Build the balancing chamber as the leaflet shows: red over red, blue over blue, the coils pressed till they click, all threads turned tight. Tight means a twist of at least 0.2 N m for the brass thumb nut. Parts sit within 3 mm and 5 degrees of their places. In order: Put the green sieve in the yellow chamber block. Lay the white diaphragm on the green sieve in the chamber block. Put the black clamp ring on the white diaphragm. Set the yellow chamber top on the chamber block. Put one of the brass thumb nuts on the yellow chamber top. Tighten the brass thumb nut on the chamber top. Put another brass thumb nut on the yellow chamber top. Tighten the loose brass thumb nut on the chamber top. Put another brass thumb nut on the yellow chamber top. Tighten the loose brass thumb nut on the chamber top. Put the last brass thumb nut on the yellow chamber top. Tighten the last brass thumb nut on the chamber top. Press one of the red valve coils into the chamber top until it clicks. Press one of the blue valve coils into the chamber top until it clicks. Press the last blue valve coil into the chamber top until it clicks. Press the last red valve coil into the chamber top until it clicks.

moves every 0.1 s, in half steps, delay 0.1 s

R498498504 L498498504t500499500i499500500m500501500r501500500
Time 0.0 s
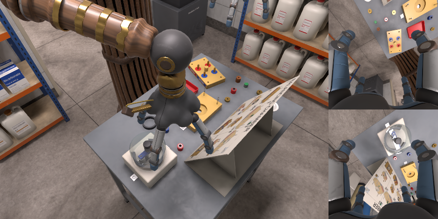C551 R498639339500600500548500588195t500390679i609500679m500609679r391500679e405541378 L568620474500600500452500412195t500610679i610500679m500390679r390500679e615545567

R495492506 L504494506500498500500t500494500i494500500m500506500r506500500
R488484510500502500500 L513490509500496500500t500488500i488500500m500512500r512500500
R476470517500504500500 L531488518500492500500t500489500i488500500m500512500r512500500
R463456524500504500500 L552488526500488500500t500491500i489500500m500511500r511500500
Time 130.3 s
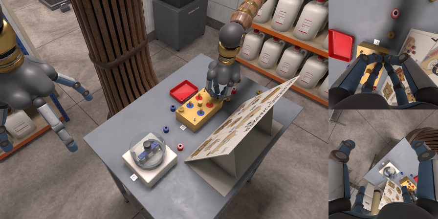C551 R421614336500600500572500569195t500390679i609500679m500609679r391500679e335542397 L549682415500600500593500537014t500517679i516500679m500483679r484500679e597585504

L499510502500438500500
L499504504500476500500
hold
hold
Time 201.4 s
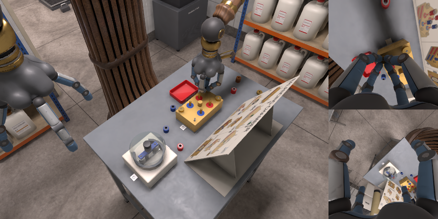C551 R420614336500600500572500569195t500390679i609500679m500609679r391500679e336542397 L535684428500600500586500449012t500516678i517499678m499484678r484501678e591556495

L501510502500594500500i493501496
L501510502500596500500t500497498i492501495m501508496r507499496e496504493
L501510502498596499500t500496498i490501495m502509495r508499496e497502495
L501510502498594499500t500496498i491501496m502510495r509499496e496506493
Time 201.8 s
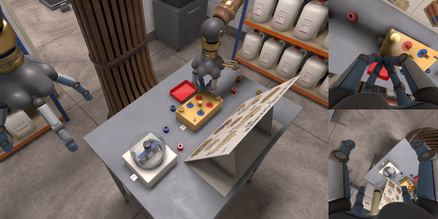C551 R420614336500600500572500569195t500390679i609500679m500609679r391500679e336542396 L535684428500600501540501408010t500514677i516499678m498485678r485501678e591556495

L501510502500594500500t500496498i489501495m502511494r510499495
L501510502500594500500
L501510502500594500500t500497498i490500495m501509495r509499495
L499510502500596500500t500498499i491500496m501508496r508499496
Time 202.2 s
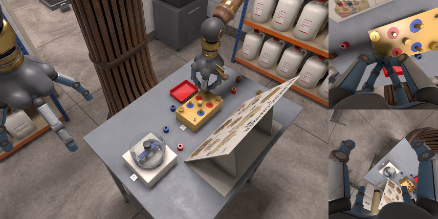C551 R420614336500600500572500569195t500390679i609500679m500609679r391500679e336542396 L536684428500600500462500408006t500512676i514500678m499486677r486501677e591555495

L499510502499596502500i492500496r507499496
L499510502499594502500t500499499m501507496
L499510502500594500500i493501497m501507497r507499497
L499510504500594500500i494500497r506499497
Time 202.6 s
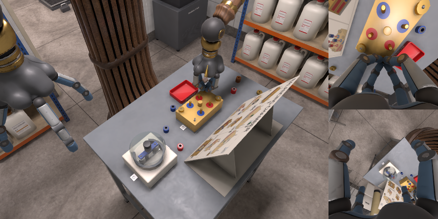C551 R421614336500600500572500569195t500390679i609500679m500609679r391500679e336542396 L536684428500600500410500456006t500512676i514500677m498486677r485501677e591555495

L499510504499594502500t500498499i492500496m502508496r508499496
L499510504499594502500t500497499
L499510504500594500500
L499510504500596500500
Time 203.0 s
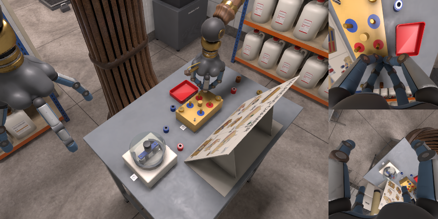C551 R420614336500600500572500569195t500390679i609500679m500609679r391500679e336542396 L536684428500600500403500525006t500513676i514500678m498487677r485501677e591556495

L499510504500596500500t500498499i493500496m502507496e496506493
L499510504500594500500t500499499i494500497m502506497r506499497e496506493
L499510504502594501500m502505497e498508493
L501510504502594501500t500499500e498510493
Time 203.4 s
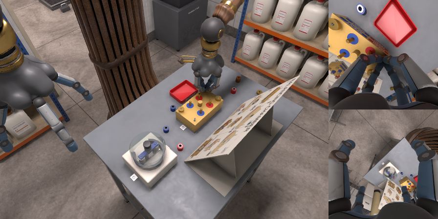C551 R420614336500600500572500569195t500390679i609500679m500609679r391500679e336542397 L536684428500600500436501577006t500513677i514500677m498487677r485501677e591555495

L501510504500594500500t500498499m502506497e499510496
L500508506500596500500i492500496m501507496r508498496e501508498
L501506504500596500500i493500497m501506497r507498497e501508498
L501502504500590500500
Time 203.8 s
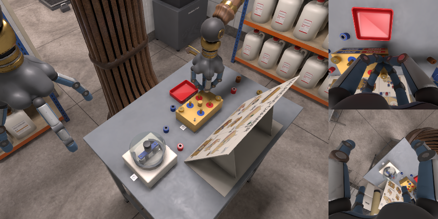C551 R420614336500600500572500569195t500390679i609500679m500609679r391500679e336542397 L535684428500600500502500600006t500513677i514500678m499487677r485502677e591555495

L501502504500558500500
L501502504500522500500i494500497m501505497r506499497
Lt500499499i495500497r505499497
Lt500499500m501504498r504499498
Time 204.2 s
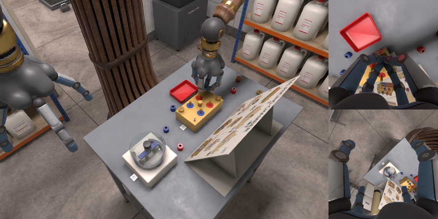C551 R421614336500600500572500569195t500390679i609500679m500609679r391500679e336542397 L535684428500600500552500585006t500513677i514500678m499487677r486501678e591555495

L501502504500496500500t500500501i496500498
L501496504500466500500t500499500i495500498r505499498
L501490504500430500500r504499498
L501488504500412500500t500504502i502500501m501497501r498499501
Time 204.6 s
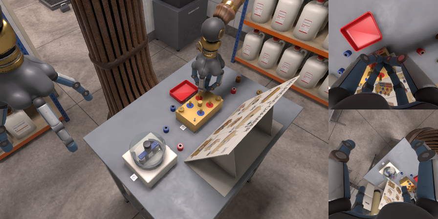C551 R421614336500600500572500569195t500390679i609500679m500609679r391500679e336542397 L536684428500600500542500591007t500513677i514500678m499486678r486501678e591555495

L499490504500408500500t500504502e493490494
L499496504500422500500e494496492
L499498502500460500500
L501498502500490500500
